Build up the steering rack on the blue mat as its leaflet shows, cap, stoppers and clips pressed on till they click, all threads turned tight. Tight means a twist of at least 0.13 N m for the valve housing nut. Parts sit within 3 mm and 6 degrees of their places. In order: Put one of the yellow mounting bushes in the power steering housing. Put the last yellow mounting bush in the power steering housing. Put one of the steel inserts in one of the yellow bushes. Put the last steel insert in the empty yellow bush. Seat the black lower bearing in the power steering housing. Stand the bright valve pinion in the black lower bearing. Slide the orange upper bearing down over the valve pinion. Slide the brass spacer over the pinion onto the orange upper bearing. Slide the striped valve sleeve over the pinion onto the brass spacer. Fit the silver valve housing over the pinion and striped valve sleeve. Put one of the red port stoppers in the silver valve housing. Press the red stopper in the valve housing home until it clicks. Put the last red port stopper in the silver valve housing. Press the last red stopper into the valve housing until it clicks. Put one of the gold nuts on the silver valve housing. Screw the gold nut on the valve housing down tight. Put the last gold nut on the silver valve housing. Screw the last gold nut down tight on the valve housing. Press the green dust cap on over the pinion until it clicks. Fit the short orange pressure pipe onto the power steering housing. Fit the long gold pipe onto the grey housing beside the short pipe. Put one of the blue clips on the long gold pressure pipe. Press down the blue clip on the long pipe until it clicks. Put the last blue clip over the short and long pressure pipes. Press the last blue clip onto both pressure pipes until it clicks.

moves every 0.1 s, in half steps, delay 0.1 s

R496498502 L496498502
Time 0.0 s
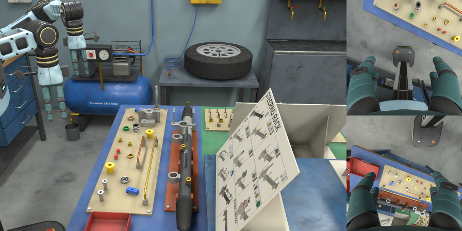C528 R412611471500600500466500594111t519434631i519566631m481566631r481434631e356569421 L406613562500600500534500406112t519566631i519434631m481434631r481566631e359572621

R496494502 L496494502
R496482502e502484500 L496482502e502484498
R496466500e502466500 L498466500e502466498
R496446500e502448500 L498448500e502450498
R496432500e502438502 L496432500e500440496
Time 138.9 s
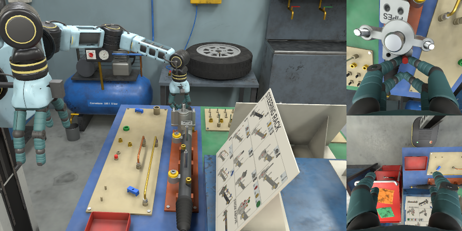C528 R438586386500600500505500600111t519434631i519566631m481566631r481434631e367544361 L507661564500600500401500487008t519514630i519490631m481493628r481504628e435589586

hold
hold
L497498500t500493497i500513495m500508496r500491496
L497496500t500498499i500503499m500502499r500498499
L497492500t500502500i500499500m500498500r500502500
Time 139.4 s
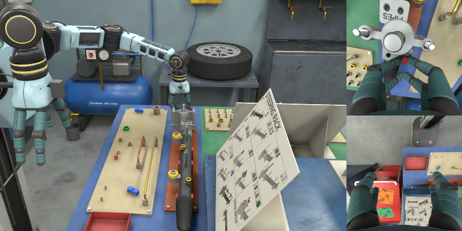C528 R438586386500600500505500600111t519434631i519566631m481566631r481434631e367544361 L507661564500600500401500487008t519514630i519489631m481493628r481504628e435589586

L497486500t500504500i500497500m500496500r500504500
L497480500i500496500
L497476500
L496480499t500500501i500496500m500495501r500507501
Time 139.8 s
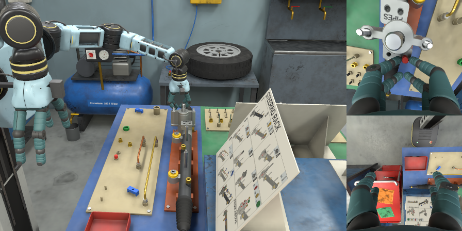C528 R438586386500600500505500600111t519434631i519566631m481566631r481434631e367544361 L507660564500600500401500487015t519517630i519486631m481490629r481508629e435589586

L496486499i500497500m500494502r500508502
Lt500500501i500497500m500494502r500508502
Lr500506501
Lt500501500m500497501r500504501
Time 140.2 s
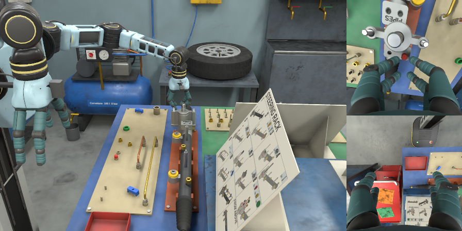C528 R438586386500600500505500600111t519434631i519566631m481566631r481434631e367544361 L506657564500600500401500487019t519518631i519483631m481485630r481515630e434588587

hold
Lt500495500i500506500m500504501r500496501
Lm500504500r500495500
Lt500495500m500505500r500495500
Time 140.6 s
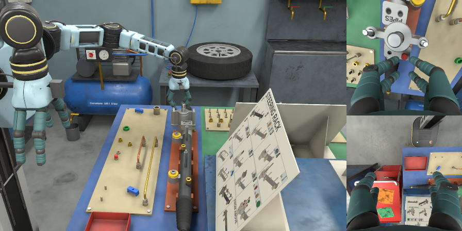C528 R438586386500600500505500600111t519434631i519566631m481566631r481434631e367544361 L506657564500600500401500487016t519516631i519484631m481484631r481517631e434588587

Lt500495500i500506500m500505500r500494500
Lt500495500i500506500m500505500r500495500
Lt500495500i500506500m500505500r500495500
Lt500495500i500506500m500505500r500494500
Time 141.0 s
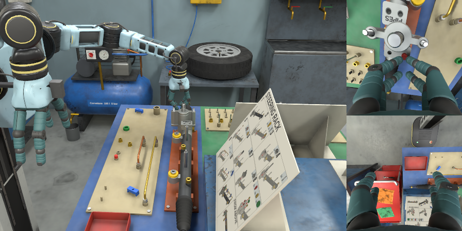C528 R438586386500600500505500600111t519434631i519566631m481566631r481434631e367544361 L506657564500600500401500487003t519510631i519491631m481489631r481510631e434588587

Lt500495500m500505500r500495500
L499500502t500497499i500504499m500504499r500496499
L499504502t500489494i500517491m500516492r500484492
L498508499t500493497i500511495m500509496r500491496
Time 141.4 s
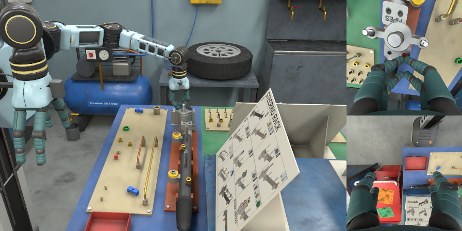C528 R438586386500600500505500600111t519434631i519566631m481566631r481434631e367544361 L506657564500600500401500487000t519506631i519493632m481493631r481506631e434588587

L498516499t500496499i500507497m500505498r500495498
L497522500t500497499
L497530500i500506497
L499538502t500494497i500512494m500510495r500490495
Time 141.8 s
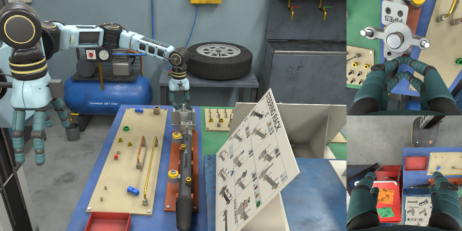C528 R438586385500600500505500600111t519434631i519566631m481566631r481434631e367544361 L506658564501600500401500487000t518505630i519493632m481494631r481506631e434588587

L499538502t500485492i500526484m500524485r500476485
L500532503t500477485i500537472m500535473r500465473
L500518503
L500500503
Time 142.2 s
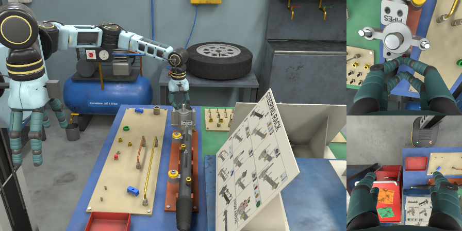C528 R437586385500600500505500600111t519434631i519566631m481566631r481434631e367544361 L506659564502600499401502487000t518503629i519494630m481495630r481505630e435589586

L499490502t500478487i500537473
L499484502
L496482502
hold
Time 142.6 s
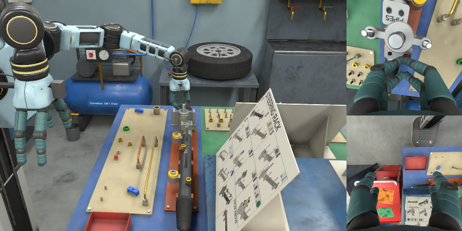C528 R439586386500600500505500600111t519434631i519566631m481566631r481434631e367544361 L507658564500600500401500487000t518504629i519494631m481495630r481505630e435588586

Li500537472
hold
hold
hold
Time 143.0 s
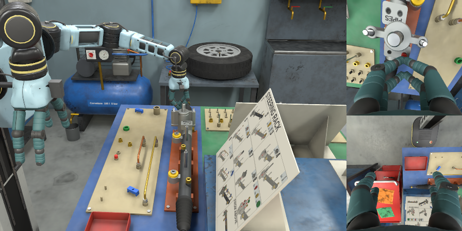C528 R438586386500600500505500600111t519434631i519566631m481566631r481434631e367544361 L506657564500600500401500487000t518504629i519495631m481495630r481505630e434588587

L497476497t500480488i500533476m500531478r500469477
L489454494500498500500t500495495i500516489m500514490r500486490
L468436477500490500500t500512500i500493498m500492499r500509499
L443434459500480500500t500518502i500483500m500483501r500517501
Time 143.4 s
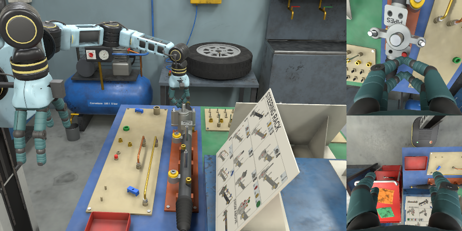C528 R439586386500600500505500600111t519434631i519566631m481566631r481434631e367544361 L506653564500600500401500487000t518505629i519495630m481495630r481505630e434587587

L416452438500470500500
L401474425500462500500i500488502
L389498418499458502500m500495501
L386516416499456502500t501500500r500502500e470500522
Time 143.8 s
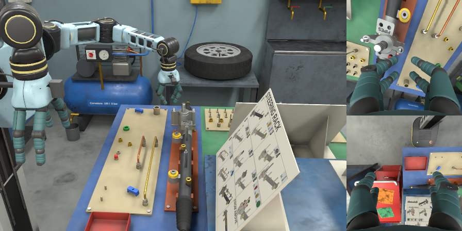C528 R438586386500600500505500600111t519434631i519566631m481566631r481434631e367544361 L494646554501600501404501472026t518522631i519479631m481479631r481520631e428584592

L385528413497458503500t500499500e477502515
L387536414497458503500m500501500r500499500
L387544414497458503500t500499500i500501500r500499500
L388550415499458502500t500499500
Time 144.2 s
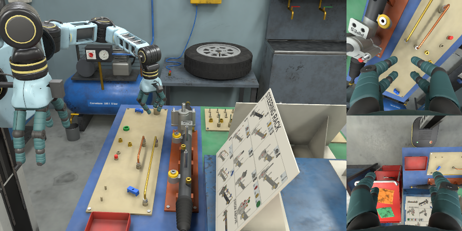C528 R438586386500600500505500600111t519434631i519566631m481566631r481434631e367544361 L477650541501600501413501451026t518521631i519479631m481479631r481521631e424584595

L390554417499460502500
L393558416499460502500
L396562419497462500500
L397566420497462500500
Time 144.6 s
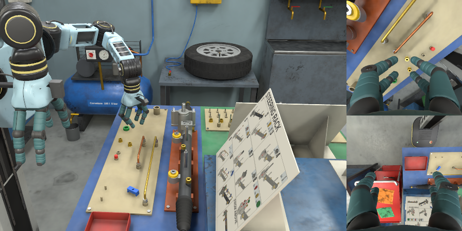C528 R438586386500600500505500600111t519434631i519566631m481566631r481434631e367544361 L462657530501600501424501435024t518520631i519480631m481479631r481521631e425588594

L402572424497464500500
L410576430497466500500
L429572445497472500500
L449564461e517540470
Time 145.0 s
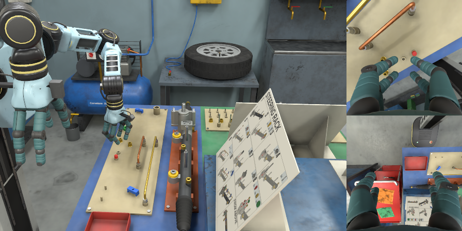C528 R438586385500600500505500600111t519434631i519566631m481566631r481434631e367544361 L446670516500600501440501420024t518520631i519480631m481479631r481521631e429596589

L469544478499490502500
hold
hold
hold
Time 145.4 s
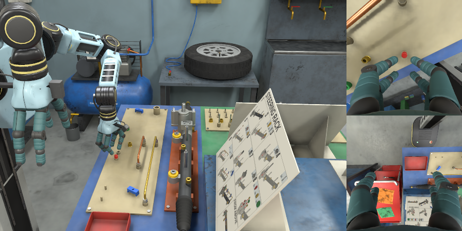C528 R438586385500600500505500600111t519434631i519566631m481566631r481434631e367545361 L441677512500600500445500416024t518520631i519480631m481479631r481521631e431601585

hold
hold
L499514502500500497500
L500526503
L500534503
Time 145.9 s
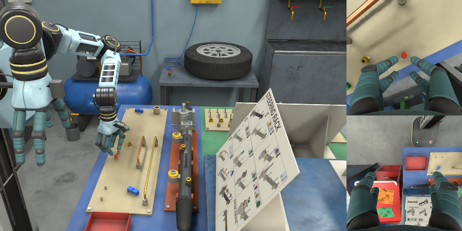C528 R438586385500600500505500600111t519434631i519566631m481566631r481434631e367545361 L441677512500600500445500416024t518520631i519480631m481479631r481521631e431602585

L500532503
L499522502
hold
hold
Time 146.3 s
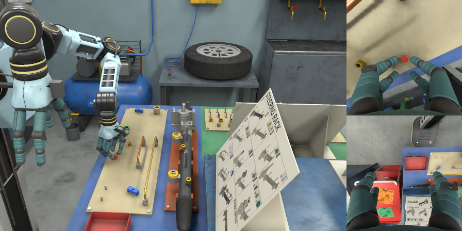C528 R438586385500600500505500600111t519434631i519566631m481566631r481434631e367545361 L441682512500600500445500416024t518520631i519480631m481479631r481521631e431604584

hold
hold
L499500502t500495500i500505500m500505500r500495500
L499502502
Lt500495500i500505500m500505500r500495500
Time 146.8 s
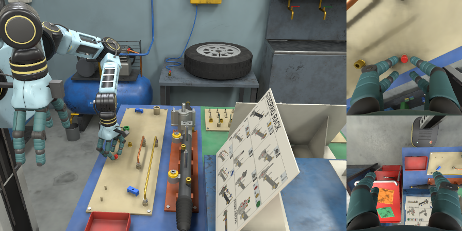C528 R438586385500600500505500600111t519434631i519566631m481566631r481434631e367545361 L441683512501600500445500416020t518518631i519482631m481481631r481519631e431604584

Lt500495500i500505500m500505500r500495500
Lt500495500i500505500m500505500r500495500
Lt500495500i500505500m500505500r500495500
Lt500497499i500504499m500504499r500497499
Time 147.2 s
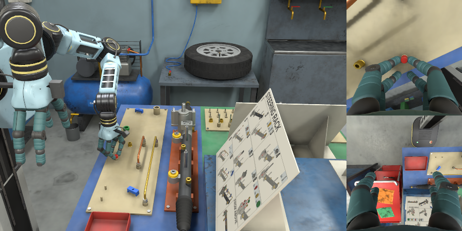C528 R438586385500600500505500600111t519434631i519566631m481566631r481434631e367545361 L441683512501600500445500416011t518513632i519486632m481487631r481513631e431604584

Lt500493497i500512495m500510496r500491496
Lt500489494i500519491m500515492r500485492
Lt500488494i500520490m500515492r500485492
L499498502t500487494i500521490m500513493r500487493
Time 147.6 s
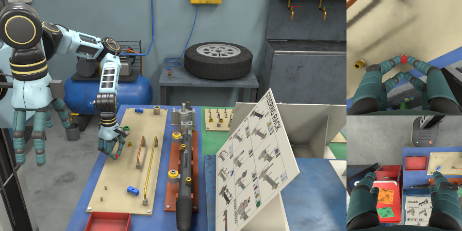C528 R438586385500600500505500600111t519434631i519566631m481566631r481434631e367545361 L441683513501600500445500416009t518512631i519487631m481494628r481506628e431604584

L499492502r500487494
L499472502m500512494
L502450504
L520424516500506500500
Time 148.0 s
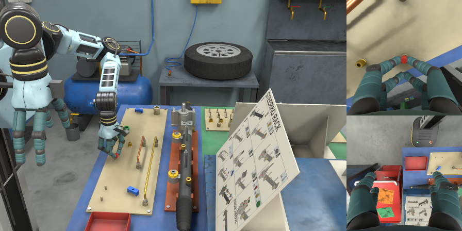C528 R438586385500600500505500600111t519434631i519566631m481566631r481434631e367545361 L441681513501600500445500416008t518512630i519487631m481495628r481506628e431603585

L542406531500514500500
L564402549500522500500
L580406559502528501500
L591412568502532501500
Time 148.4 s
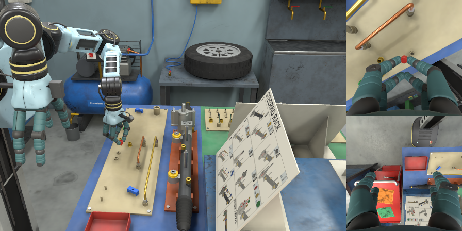C528 R438586385500600500505500600111t519434631i519566631m481566631r481434631e367545361 L448668517501600500440500420008t518512630i519487631m481494628r481506628e429597589

L600418573500536500500
L604424575500536500500
L607430578500538500500
L608436579500538500500
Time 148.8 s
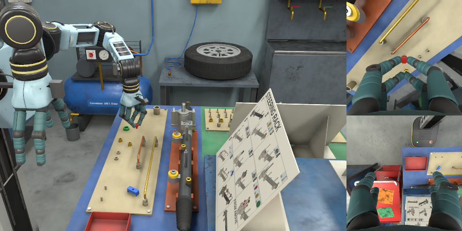C528 R438586385500600500505500600111t519434631i519566631m481566631r481434631e367545361 L464655528500600500426500433008t518512630i519487631m481494628r481506628e426588594

L611440579500538500500
L611444579501538498500
L613448580501538498500
L614452581501540498500e528478481
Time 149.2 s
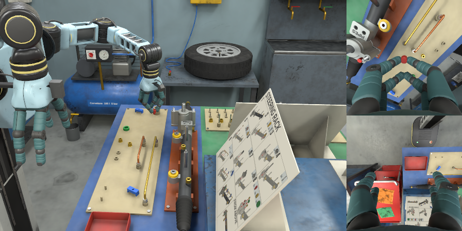C528 R438586386500600500505500600111t519434631i519566631m481566631r481434631e367545361 L481646541500600499414499450008t518512630i519487631m481494628r481506628e426585594

L614458581501540498500
L617466581501540498500
L617478581501540498500
L608500576501538498500
